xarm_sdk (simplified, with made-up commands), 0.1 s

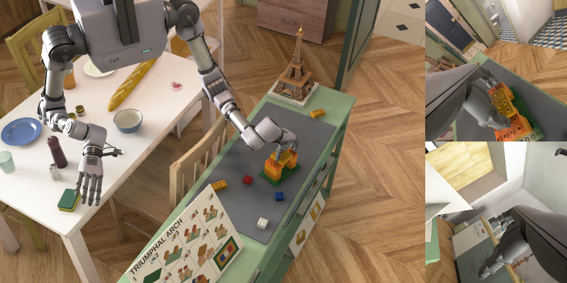R 454 -292 1104, 54 -45 -71, 79 -1 61, 96, tips 15 -12 123, 26 105 124, 5 106 125, -16 106 122, -40 102 103. L 420 476 917, 1 -1 -100, 31 -95 1, 81, tips 15 0 124, 25 -95 125, 5 -96 125, -12 -42 60, -27 -38 55. Base. Camera 1493 -301 2356, -63 27 -72, 42 91 -3
right.set_servo_cartesian([454.1, -291.6, 1104.0, 139.5, 20.7, 72.6])
right.set_gripper_position(850)
right.move_thumb(15.0, -12.0, 123.1)
right.move_index(25.9, 105.4, 124.4)
right.move_middle(5.0, 106.3, 125.3)
right.move_ring(-16.1, 106.2, 121.7)
right.move_little(-39.7, 102.0, 103.2)
left.set_servo_cartesian([420.5, 476.1, 916.5, 179.2, -0.6, 17.9])
left.set_gripper_position(713)
left.move_thumb(14.7, 0.0, 124.1)
left.move_index(24.9, -94.8, 125.4)
left.move_middle(5.0, -96.3, 125.2)
left.move_ring(-11.6, -41.8, 60.3)
left.move_little(-27.3, -38.5, 55.4)
base.move(0.0, 0.0, 0.0)

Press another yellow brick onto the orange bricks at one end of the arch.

right.set_servo_cartesian([453.7, -291.1, 1103.5, 139.5, 20.7, 72.6])
left.set_servo_cartesian([404.0, 499.0, 932.5, 179.2, -0.7, 16.9])
left.set_gripper_position(740)
left.move_thumb(14.8, 1.7, 124.0)
left.move_index(24.9, -95.8, 125.4)
left.move_middle(5.0, -98.1, 124.7)
left.move_ring(-11.6, -40.8, 65.4)
left.move_little(-27.3, -37.5, 59.4)
base.move(0.0, -0.1, 0.0)
